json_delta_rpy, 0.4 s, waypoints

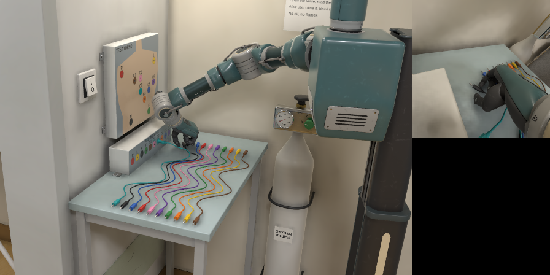R 489 -512 12, 17 -29 -94, -86 -50 0, 9, tips 18 30 121, 17 64 122, 7 44 68, -10 41 60, -22 40 55. Base. Camera 222 1074 656, 11 -93 -36, -99 -13 4

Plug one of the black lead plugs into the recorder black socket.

{"arm": {"position": {"x": -1.2, "y": 1.5, "z": 3.5}, "rotation": {"roll": -0.1, "pitch": 0.3, "yaw": -0.1}, "grip": 0.53, "thumb": {"thumb_x": -2.9, "thumb_y": -27.7, "thumb_z": 3.5}, "index": {"index_x": -2.1, "index_y": 28.7, "index_z": 3.4}, "middle": {"middle_x": 0.0, "middle_y": -0.1, "middle_z": 6.4}, "ring": {"ring_x": 0.3, "ring_y": 0.0, "ring_z": 3.2}, "little": {"little_x": 0.1, "little_y": 0.0, "little_z": 3.2}}, "base": {"forward": 0.1, "left": 0.0, "turn_left": 0.0}}
